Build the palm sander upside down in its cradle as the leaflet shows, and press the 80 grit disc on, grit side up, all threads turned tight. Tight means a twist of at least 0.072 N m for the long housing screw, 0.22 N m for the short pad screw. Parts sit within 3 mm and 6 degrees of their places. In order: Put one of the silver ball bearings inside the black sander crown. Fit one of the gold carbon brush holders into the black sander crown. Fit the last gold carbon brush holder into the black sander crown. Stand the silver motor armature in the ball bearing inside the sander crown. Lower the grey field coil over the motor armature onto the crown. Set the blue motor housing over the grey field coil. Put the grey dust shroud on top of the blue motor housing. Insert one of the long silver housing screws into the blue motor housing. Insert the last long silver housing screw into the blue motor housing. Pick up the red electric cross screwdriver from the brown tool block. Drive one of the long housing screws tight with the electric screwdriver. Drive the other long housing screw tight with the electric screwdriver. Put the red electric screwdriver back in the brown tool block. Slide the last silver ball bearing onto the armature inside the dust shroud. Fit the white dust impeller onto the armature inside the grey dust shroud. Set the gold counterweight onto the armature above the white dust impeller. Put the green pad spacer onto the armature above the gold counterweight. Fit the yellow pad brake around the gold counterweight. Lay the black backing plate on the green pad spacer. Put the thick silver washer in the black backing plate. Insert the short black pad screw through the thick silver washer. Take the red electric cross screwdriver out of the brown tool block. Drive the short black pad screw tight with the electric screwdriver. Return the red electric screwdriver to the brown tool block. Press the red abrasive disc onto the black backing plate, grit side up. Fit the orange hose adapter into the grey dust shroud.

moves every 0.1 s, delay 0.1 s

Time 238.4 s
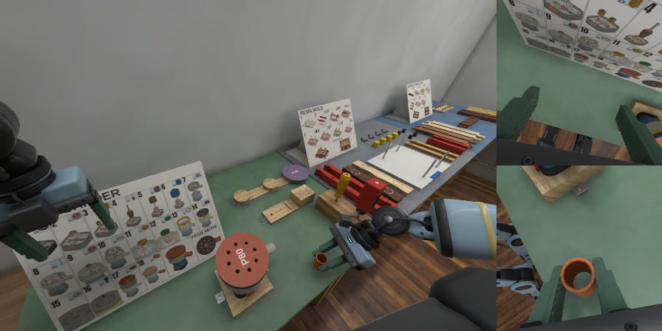C537 R547629310433574492491502600031e637551272 L422574292500600500579500561085e370519234 E484536

R495488505495519489500 L500500500
R495490505494520488500
R495491504494521488500
R496491504492523488500
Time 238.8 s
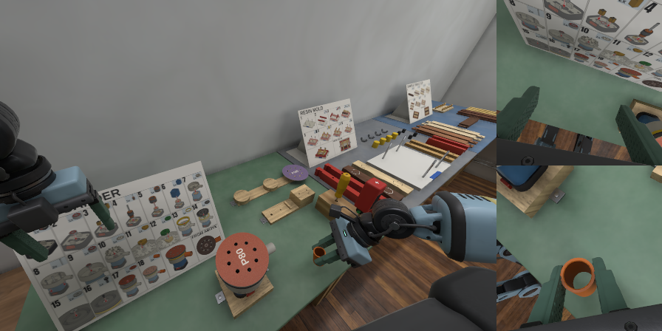C537 R545624312447585504521509597030e636550273 L422574292500600500579500561085e370519234 E484536

R496490503489526487500
R495490503487529486500
R494490502485531487500
R493489502483532489500
